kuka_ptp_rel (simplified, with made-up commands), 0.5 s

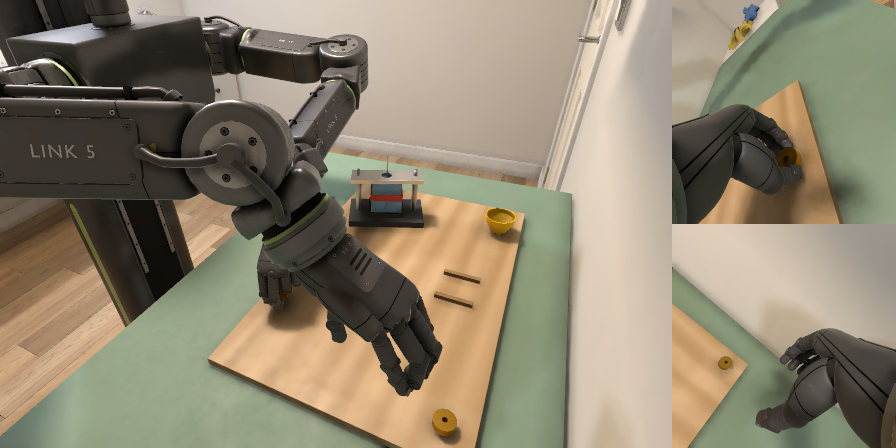R joints 111 48 -113 79 86 -54 34, 656 -299 971, -1 1 -100, 100 0 -1, 58, tips 13 4 104, 18 74 105, 4 74 105, -10 75 102, -23 75 92. L joints 87 9 -106 97 71 -39 23, 429 -143 809, 0 1 -100, -28 96 1, 18, tips 15 -26 103, 18 -56 105, 4 -56 104, -8 -34 53, -18 -33 47. Torso joints 631. Base. Camera 736 -518 1261, -38 73 -57, 90 44 -4

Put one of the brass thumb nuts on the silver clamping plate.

R: PTP_REL {A1 -0.07, A2 0.03, A3 -0.03, A4 0.05, A5 -0.07, A6 0.09, A7 0.06}
L: PTP_REL {A1 4.69, A2 13.39, A3 2.05, A4 9.78, A5 -9.09, A6 -9.40, A7 23.15}
L: GRIP(3.0)
L: SET_thumb({thumb_x -2.4, thumb_y 3.5, thumb_z 3.5})
L: SET_index({index_x 0.6, index_y -1.8, index_z 1.6})
L: SET_middle({middle_x 0.2, middle_y -1.5, middle_z 1.7})
L: SET_ring({ring_x 0.2, ring_y 0.2, ring_z -3.4})
L: SET_little({little_x -0.4, little_y -0.1, little_z -2.1})
SET_torso({t1 0.8})
